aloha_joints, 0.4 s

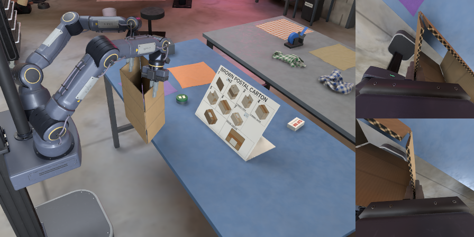R joints -12 44 4 67 -27 93 -11, 517 -161 273, -25 -18 -95, 56 -83 1, 3. L joints 16 58 62 66 133 -99 -104, 520 101 273, -26 -18 -95, 56 -83 0, 3. Torso joints 569. Base. Camera -21 -1268 1083, 41 68 -61, 86 -51 1
[0.281, 1.005, 1.083, 1.160, 2.325, -1.729, -1.819, 0.03, -0.216, 0.770, 0.069, 1.175, -0.468, 1.616, -0.193, 0.03, 0.569, 0.000, 0.000, 0.000]

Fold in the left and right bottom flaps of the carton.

[0.243, 1.040, 1.099, 1.116, 2.259, -1.829, -2.114, 0.04, -0.211, 0.775, 0.026, 1.145, -0.358, 1.630, 0.062, 0.04, 0.569, 0.000, 0.000, 0.000]
